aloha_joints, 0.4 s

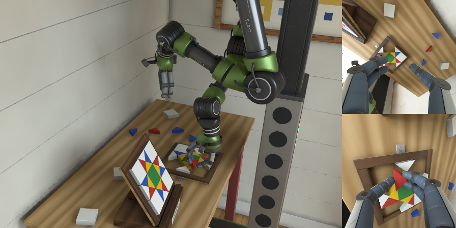R joints -83 6 68 16 -77 79, 158 175 55, 42 -1 -91, 91 0 42, 15, tips 0 -16 145, 12 16 147, -12 16 147. L joints -9 -28 140 27 -82 140, 308 134 304, -1 0 -100, 60 -80 0, 46, tips 0 32 145, 12 -31 147, -12 -31 147. Torso joints 841. Base. Camera -176 1320 846, 32 -84 -45, -93 -37 3
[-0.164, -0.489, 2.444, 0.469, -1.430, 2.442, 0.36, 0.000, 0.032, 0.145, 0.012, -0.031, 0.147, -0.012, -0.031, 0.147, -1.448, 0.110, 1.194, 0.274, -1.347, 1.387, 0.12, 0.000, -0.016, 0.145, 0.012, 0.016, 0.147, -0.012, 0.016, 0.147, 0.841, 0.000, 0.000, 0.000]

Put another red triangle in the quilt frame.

[-0.163, -0.489, 2.444, 0.470, -1.430, 2.442, 0.36, 0.000, 0.032, 0.145, 0.012, -0.031, 0.147, -0.012, -0.030, 0.147, -1.449, 0.119, 1.145, 0.268, -1.300, 1.377, 0.00, 0.000, -0.010, 0.143, 0.012, 0.010, 0.145, -0.012, 0.010, 0.145, 0.841, 0.000, 0.000, 0.000]
